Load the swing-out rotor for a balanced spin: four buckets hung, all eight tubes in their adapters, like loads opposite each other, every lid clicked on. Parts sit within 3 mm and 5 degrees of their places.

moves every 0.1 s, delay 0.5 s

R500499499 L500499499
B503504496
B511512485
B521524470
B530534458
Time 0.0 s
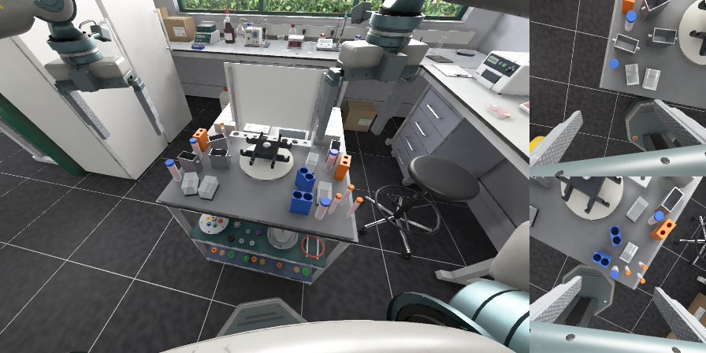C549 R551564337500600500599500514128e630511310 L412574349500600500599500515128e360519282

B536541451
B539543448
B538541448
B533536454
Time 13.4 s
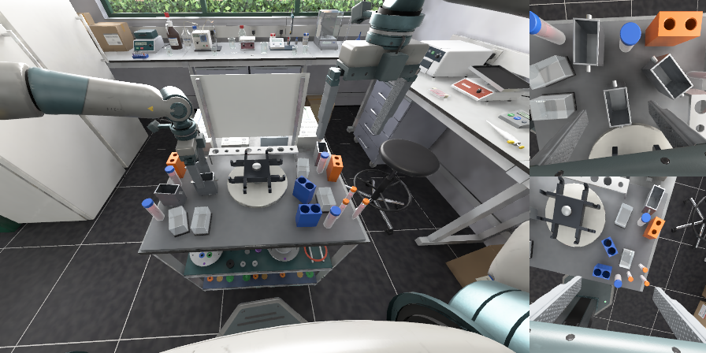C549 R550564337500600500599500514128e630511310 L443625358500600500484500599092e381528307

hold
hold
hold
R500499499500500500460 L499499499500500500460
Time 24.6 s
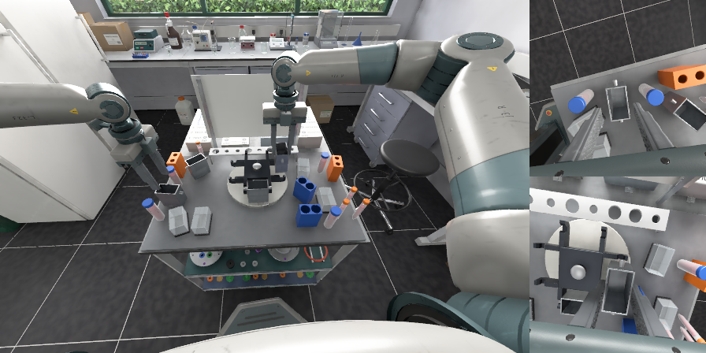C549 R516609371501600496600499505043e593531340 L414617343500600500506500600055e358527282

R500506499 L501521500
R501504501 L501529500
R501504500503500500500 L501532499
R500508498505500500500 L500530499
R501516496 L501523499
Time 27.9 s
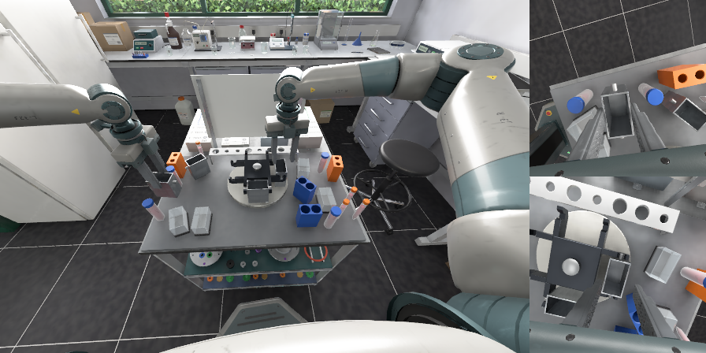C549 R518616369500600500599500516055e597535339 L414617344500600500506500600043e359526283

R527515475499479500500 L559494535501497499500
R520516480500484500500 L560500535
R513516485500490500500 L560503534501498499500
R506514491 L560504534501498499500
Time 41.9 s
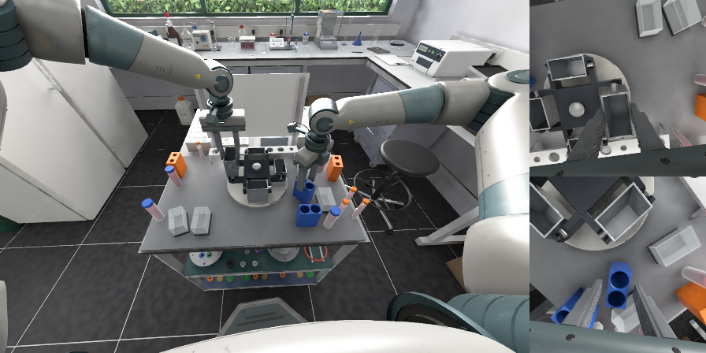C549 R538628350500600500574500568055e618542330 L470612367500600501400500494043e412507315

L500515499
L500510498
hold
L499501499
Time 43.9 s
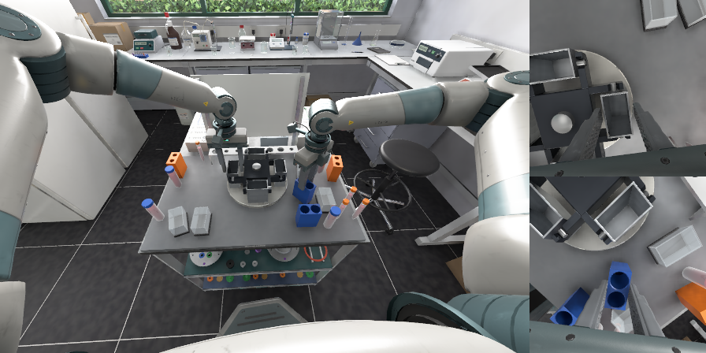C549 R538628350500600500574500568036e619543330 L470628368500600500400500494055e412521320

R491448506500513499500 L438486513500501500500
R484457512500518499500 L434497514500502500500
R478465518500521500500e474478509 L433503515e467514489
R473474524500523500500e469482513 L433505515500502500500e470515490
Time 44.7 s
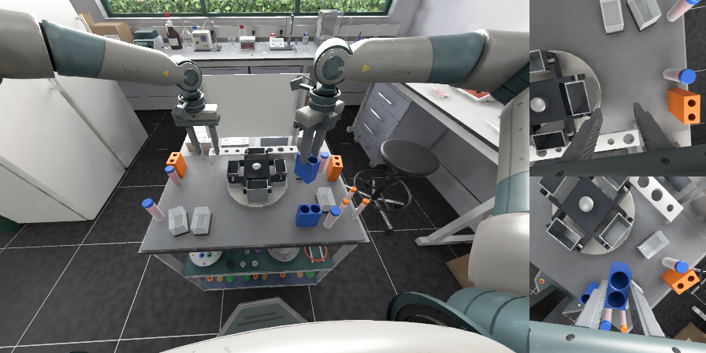C549 R535597353501600500583500556036e617527328 L446611373500600500400500496055e396514311

R474514523501520500500 L454511510500501501500
R483519516501515500500 L466512507500501501500
R491520509501511501500 L477513504
R497517503 L487512502
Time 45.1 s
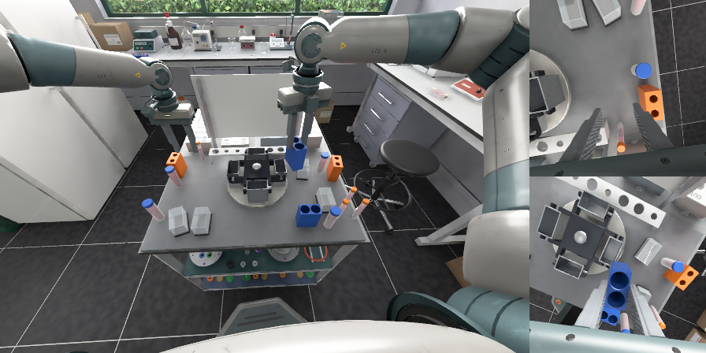C549 R525592362501600499595500531036e606521332 L424614378501600500400501498055e386519307

R500514500 L494511500
R500508499
hold
R500500499 L501500499
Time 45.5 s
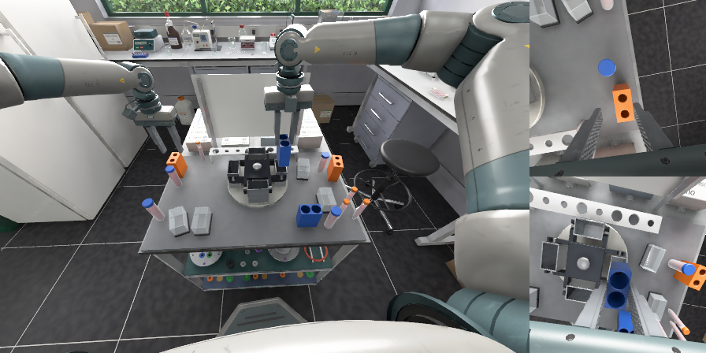C549 R517596369501600499600499509036e596522336 L409618382501600499400501499055e380527305

hold
hold
hold
hold
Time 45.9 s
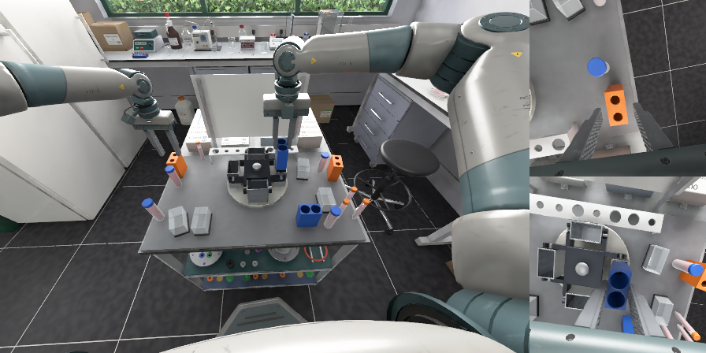C549 R516601370500600500600500505036e595525338 L406621382500600500400500499055e378530305

R502499499
hold
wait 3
R501503499 L501503499
R501509498 L502507499
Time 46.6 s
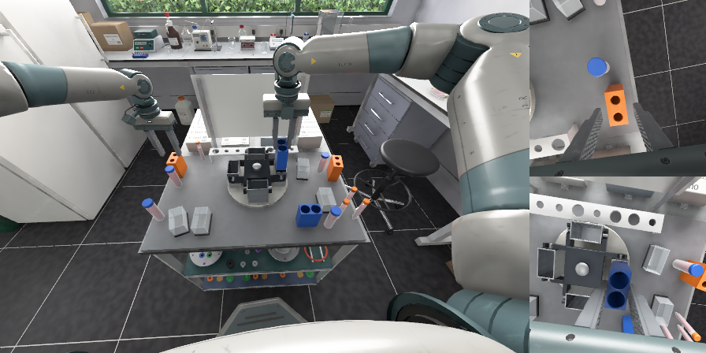C549 R516601370500600500600500506036e595525338 L407622382500600500400500499055e378530305

R501517498 L502513499
R500524499 L501515499
R500531499e496517506 L501515499
R500537499e496518506 L500511499
R500537498 L500506499
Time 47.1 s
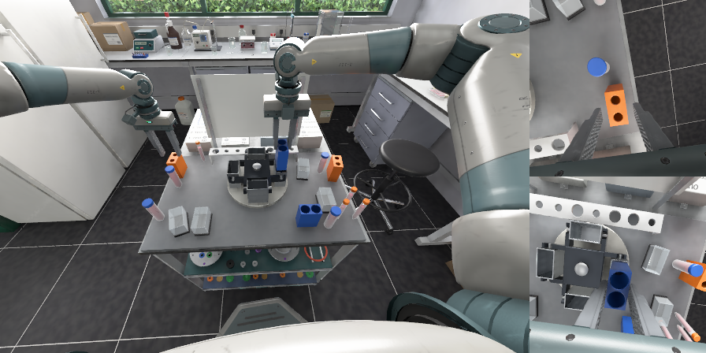C549 R516602370500600500600500506036e595525338 L407622382500600500400500499055e378530305

R501533498
R501524499
R501516499 L501499498
hold
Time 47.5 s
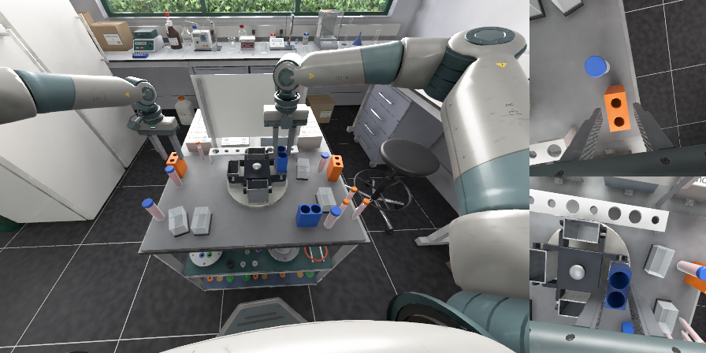C549 R516609370500600500600500506036e595529339 L407627382500600500400500499055e378533306

R500503499
hold
hold
hold
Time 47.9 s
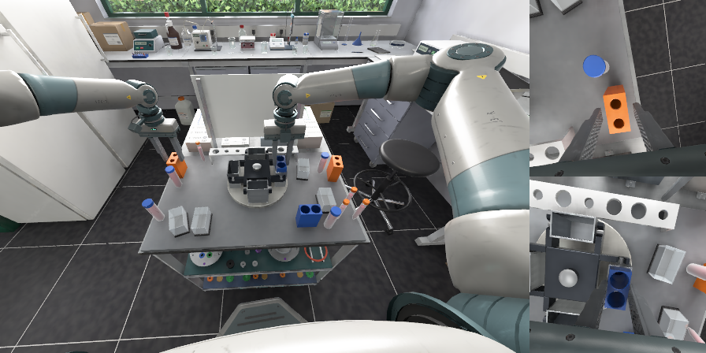C549 R517622370500600500600500506036e594535340 L407629382500600500400500499055e379534306

hold
R500499499500501500518 L501499499500500500460
L500499499500500500460
L500499499500500500460
R501499499 L500498499501500500490
R501496499 L500495499501500500490
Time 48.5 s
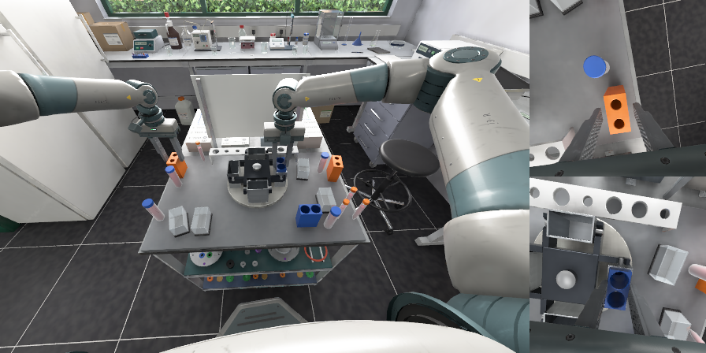C549 R517624370500600500600500506036e594536341 L407629382500600500400500499055e378534306

R501490499 L501488499500500500490
R502481496501503500500 L505477499500502500500
R504474491500509500500 L513465500500506500500
R507472485500515500500 L523459501500512500500
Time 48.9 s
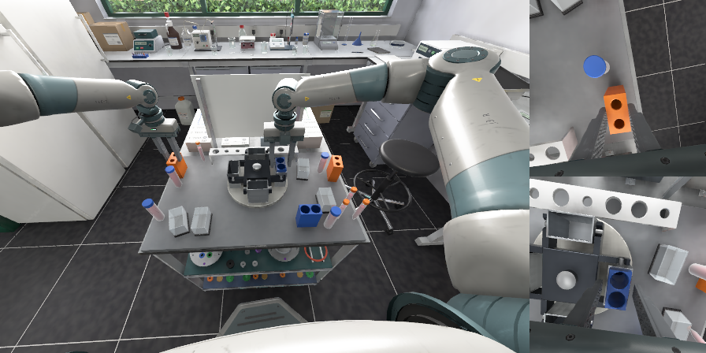C549 R516624370500600499600500505054e594536341 L407629382500600500400500499036e378534306

R509476481500520500500 L533460502500518500500
R510482479500523500500e511485492 L540466503500522500500
R511487477500524500500 L544473503500524500500
R511490476500524500500 L546478504500524500500e528491515
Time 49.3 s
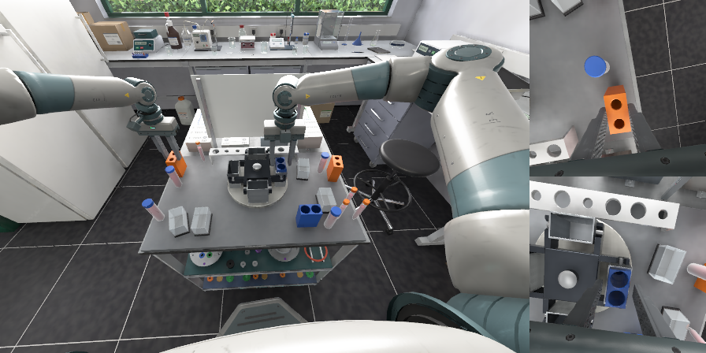C549 R517621370500600500600500504054e595535340 L407626382500600500400500500036e378532305

R511493475500524500500 L547480503500524500500
R511495474500524500500 L548482503500524500500
R511496473500523500500 L549483503500525500500
R512496473499523500500 L549484504500525500500
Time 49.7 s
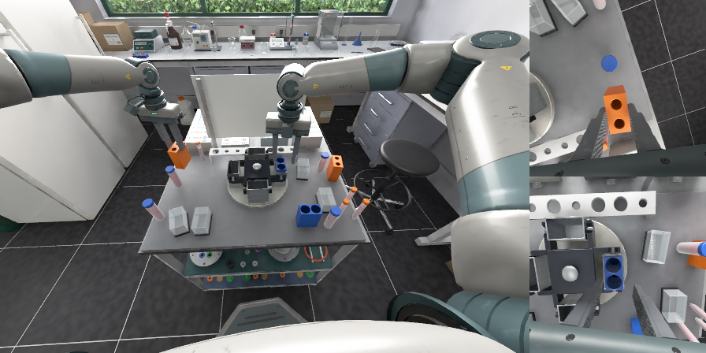C549 R519613365500600500599500483054e598529338 L416613383500600500402500518036e382526307

R512497473499523500500 L549484504500525499500
R512498474499524500500e511494492 L548484504501524499500
R511499474500524500500 L548483503501524499500
R511500474500524500500 L548483503501524500500
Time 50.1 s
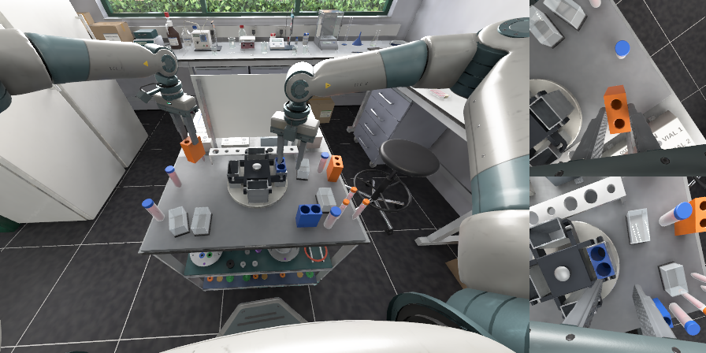C549 R522611358500600500591500459054e603526335 L430608385500600500409500542036e391523311

R511499473500524500500 L548483503500525500500
R511500473500524500500 L548484504500525500500
R511501473499524500500 L548485504500525500500e545500512
R511501474499524500500 L548487504500525500500
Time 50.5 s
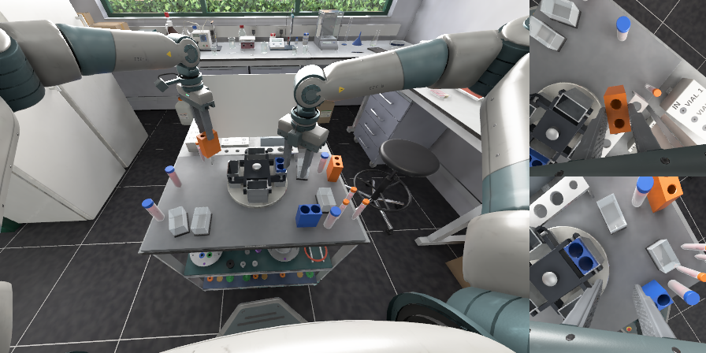C549 R527610348500600500574500433054e608524332 L448602387500600499428501569036e401522316

R511501474499524500500e509495492 L549489503501524500500
R511502473500523500500 L548495503501523500500
R510504473500523500500 L545503503501521500500
R510506474500521499500 L536511503500516500500
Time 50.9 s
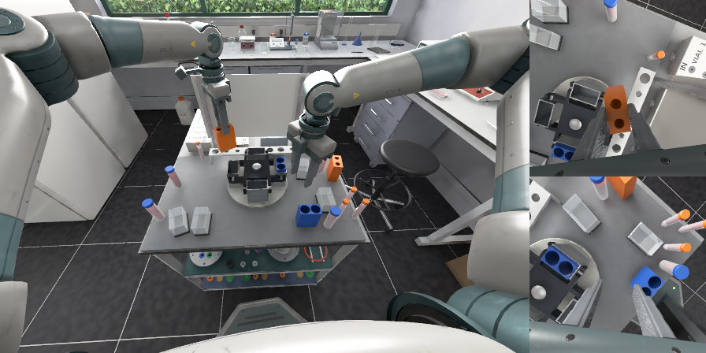C549 R530610340500600501552501415054e612522329 L465596389500600500451501587036e413522321

R508509478500517499500 L524517502500511499500
R506511483500511500500 L513519500
R503512488 L504517499501503499500
R501509493 L501512498
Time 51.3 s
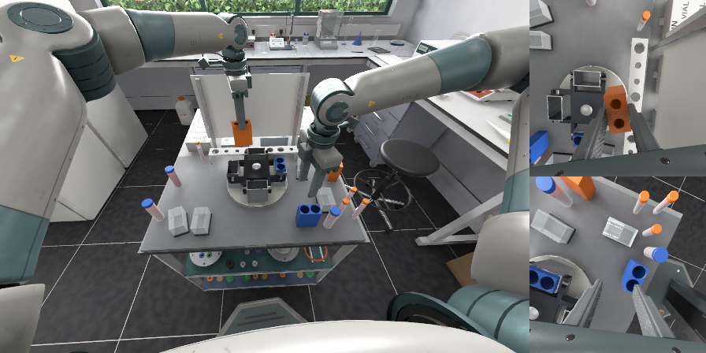C549 R534611331500600500527500404054e616520326 L482593391500600500477500597036e428522324

R500505496
L499501498500500500500
hold
hold
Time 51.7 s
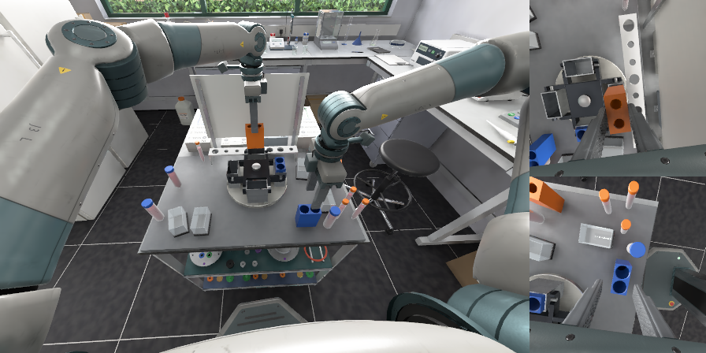C549 R537614324500600500505500400054e618521324 L491598392500600499493501600036e437526326

hold
hold
R498499499
R497499499 L498498498
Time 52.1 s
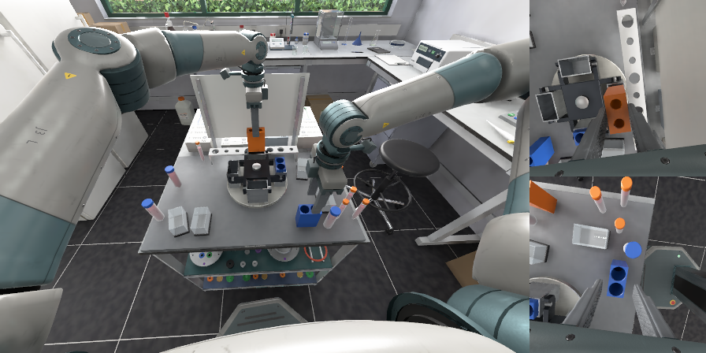C549 R538616323500600500504500400054e619522325 L492602392501600500494500600036e436528327

hold
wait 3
R500506499 L499503498
R500514499499501499500 L499509498
R500524499e494514509 L498517498
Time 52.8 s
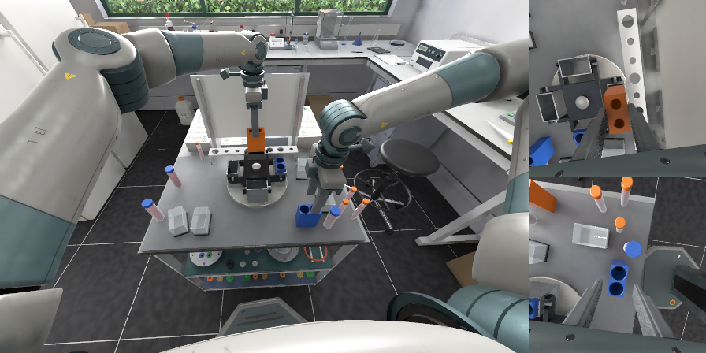C549 R538616323500600500504500400054e618522325 L492602392501600500494500600036e436528327

R499529499e493517510 L499523499
R499527498e494516509 L499531499
R499520498 L499536498
R499510498 L499537498
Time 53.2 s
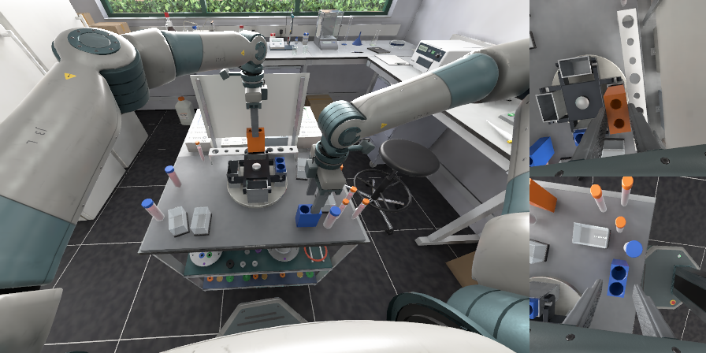C549 R538617323500600500504500400054e618523325 L492602392501600500494500600036e436528327

R499504499 L499533498
L499525498
L499516498
L499508498
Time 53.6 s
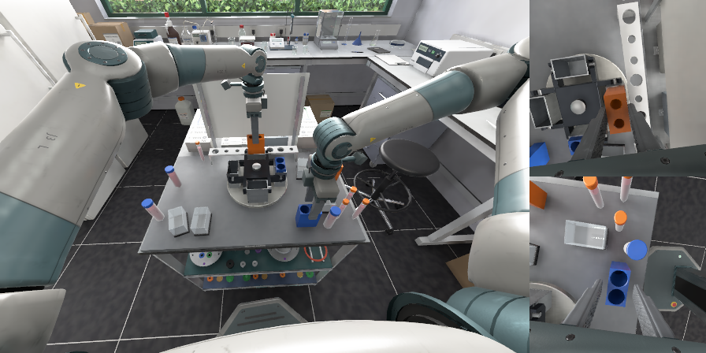C549 R538626323501600499503499400054e616528328 L492609392501600500494500600036e436532327

hold
hold
hold
R499499499501500500460 L499500499500500500514
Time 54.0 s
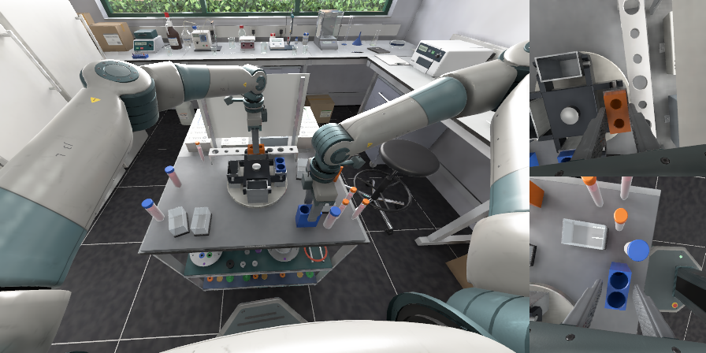C549 R538629323501600499503499400054e615530329 L492622392501600500494500600036e435539329

R499499499501500500460
R499499498500499500460
R499499499500499500490
R499495499500500500490 L499495498
R499488499500500500490 L499488498
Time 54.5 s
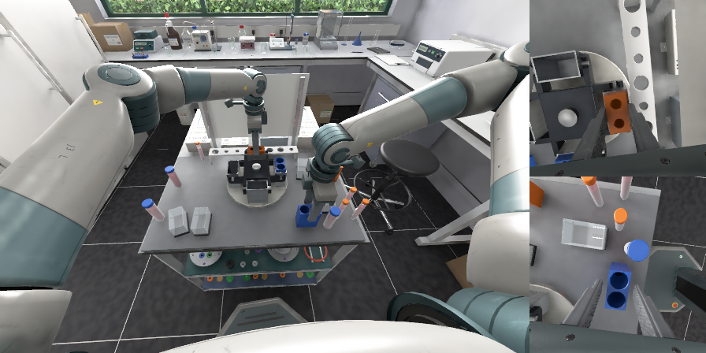C549 R538629323501600499503499400054e616530329 L492624392500600500494500600036e435540329

R499476499 L496478496500501500500
R499461498 L490467491500502500500
R496449500500503500500e503469486 L479462483500504500500
R490442504500507500500e498464487 L466464472500506500500e457470489
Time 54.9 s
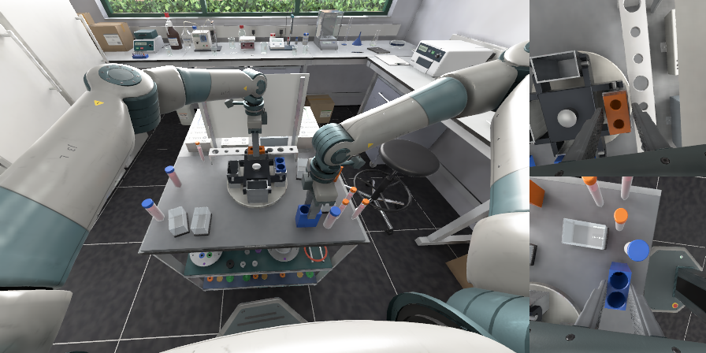C549 R538629323501600500504500400036e616530329 L492624392500600500494500600050e436541329

R482446509500513500500e489464492 L454474463500508500500
R475455515500518499500e479472501 L448485458500509500500
R469467519500522499500e471477507 L445493456499510500500
R465476523500524500500e466482511 L445498456499510500500
